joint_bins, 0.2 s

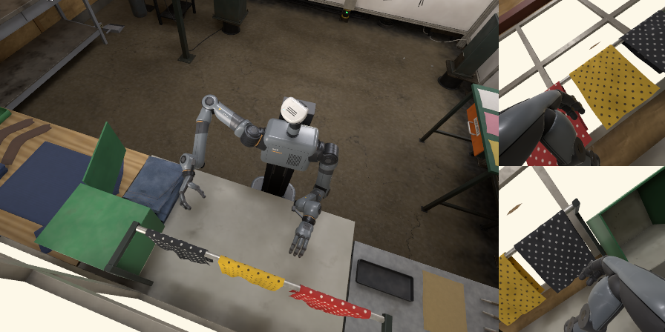R joints 95 135 -120 129 35 13 129, 510 -386 1140, 50 81 -30, 85 -52 1, 72, tips 16 2 123, 28 91 124, 6 91 124, -17 91 121. L joints 8 12 -19 129 -12 -44 24, 599 126 1110, 80 -17 -58, -57 11 -82, 72, tips 17 -3 123, 28 -91 125, 6 -91 125, -17 -91 121. Torso joints 644. Base. Camera 921 -66 2290, -51 -9 -86, -25 97 5

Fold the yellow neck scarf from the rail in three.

128 129 128 128 128 128 128 192 128 128 128 128 128 128 128 128 128 128 128 128 128 128 128 129 128 128 128 192 128 128 128 128 128 128 128 128 128 128 128 128 128 128 128 114
